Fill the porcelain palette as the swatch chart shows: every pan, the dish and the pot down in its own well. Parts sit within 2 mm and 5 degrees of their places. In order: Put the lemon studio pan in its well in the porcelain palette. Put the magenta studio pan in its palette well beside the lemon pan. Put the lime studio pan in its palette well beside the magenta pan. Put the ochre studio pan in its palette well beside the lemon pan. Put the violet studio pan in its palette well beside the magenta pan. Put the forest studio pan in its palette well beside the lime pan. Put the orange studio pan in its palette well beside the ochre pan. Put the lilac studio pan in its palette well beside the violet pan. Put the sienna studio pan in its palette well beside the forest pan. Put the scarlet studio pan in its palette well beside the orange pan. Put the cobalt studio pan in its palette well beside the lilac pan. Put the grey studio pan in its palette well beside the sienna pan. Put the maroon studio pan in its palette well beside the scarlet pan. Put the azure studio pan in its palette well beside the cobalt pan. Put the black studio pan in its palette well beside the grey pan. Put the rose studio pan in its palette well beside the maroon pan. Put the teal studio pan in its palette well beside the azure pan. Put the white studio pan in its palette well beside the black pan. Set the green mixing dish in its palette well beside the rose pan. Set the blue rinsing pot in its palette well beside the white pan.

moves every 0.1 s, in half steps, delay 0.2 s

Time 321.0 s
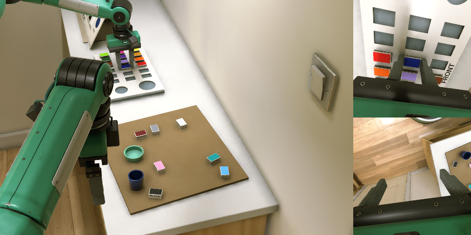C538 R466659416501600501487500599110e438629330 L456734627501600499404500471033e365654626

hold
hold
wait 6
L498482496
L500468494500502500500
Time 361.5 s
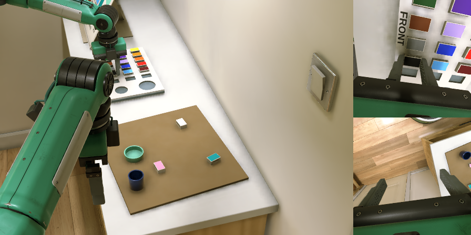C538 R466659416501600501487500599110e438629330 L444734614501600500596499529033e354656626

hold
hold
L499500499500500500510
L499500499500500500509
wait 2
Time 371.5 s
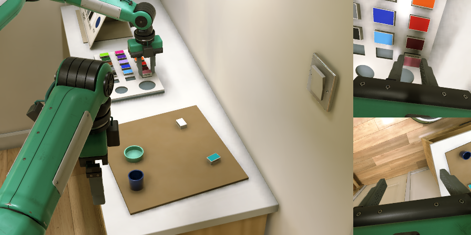C538 R466659416501600501487500599110e438629330 L475732614500600500596500529033e385650623

L497510497
hold
hold
hold
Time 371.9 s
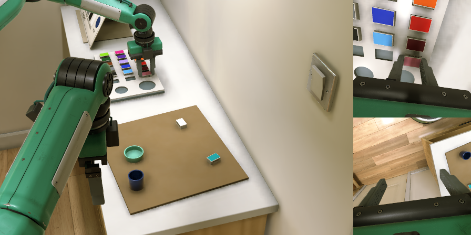C538 R466659416501600501487500599110e438629330 L474734614500600500596500529033e385651622

L499498499
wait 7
L499498499500500500510
L499498499500500500509
hold
hold
hold
hold
hold
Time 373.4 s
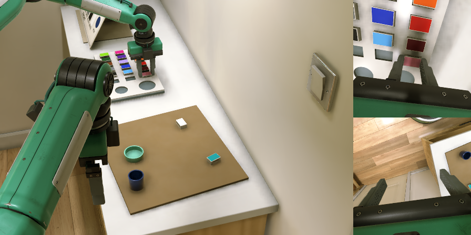C538 R466659416501600501487500599110e438629330 L474734614500600500596500529034e385651622

hold
L499484499
L501470496
L510458477500498500500
L521456451500496500500
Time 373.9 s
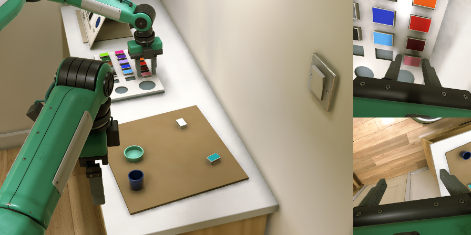C538 R466659416501600501487500599110e438629330 L475732614500600500596500529042e385650622

L538464421500494500500
L551476398500492500503e570484475
L555490385500490500500e582484467
L558494379500490500500e589486460
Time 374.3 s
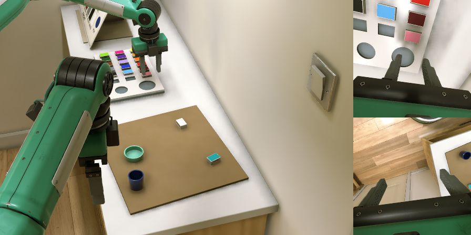C538 R465659416501600501487500599110e438629330 L481725603500600500595500532042e389648621

L556498378500490500500e589488454
L558496379499490499503e589490448
L558496379499490499500e590492441
L556498380500490500500e591496434
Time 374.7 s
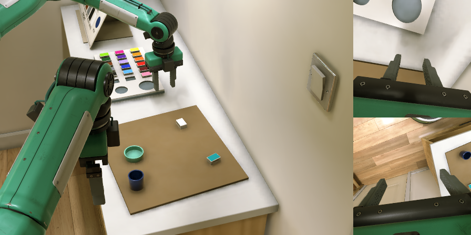C538 R466659416501600501487500599110e438629330 L493724577500600500592500539045e406645613

L558498379500490500500e589500427
L558498379500488500500e588504420
L558498379499488499500e580502416
L556498380500490497500
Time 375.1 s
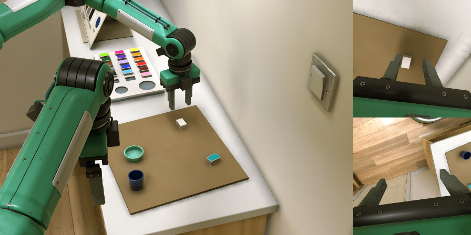C538 R466659416501600501487500599110e438629330 L505724552500600500589500546045e425644600

L555498382501490499500
L554500383500490500500
L548502398499492499500e557516406
L542506411499492499500e545514413
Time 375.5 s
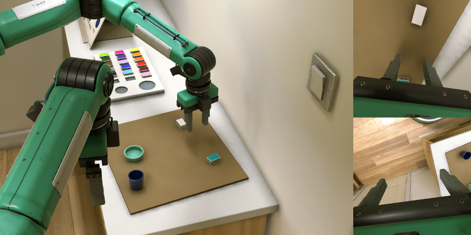C538 R466659415501600501487499599110e438629330 L517724527500600500585500553045e441645582

L533510429e538518424
L523516448e527524441
L513522471e516520463
L504522490
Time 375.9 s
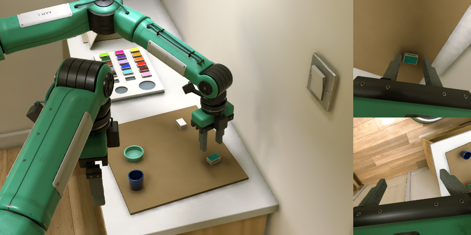C538 R466659415501600501487499599110e438629330 L525726509499600500582501557045e451647564

L500512500
L499502501
hold
hold
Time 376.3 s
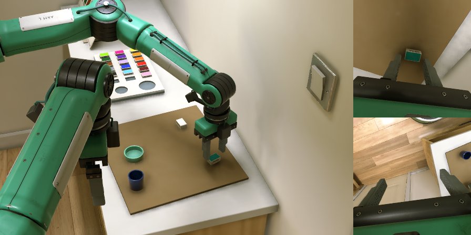C538 R466659415501600501487499599110e438629330 L527730507500600500582500557045e453650559

hold
hold
L496498504
hold
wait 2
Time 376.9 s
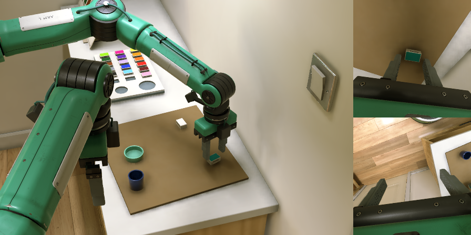C538 R466659415501600501487499599110e438629330 L527730507500600500582500557045e453650560

L497506503
L497514506
L499520504
L500518503
L499514501
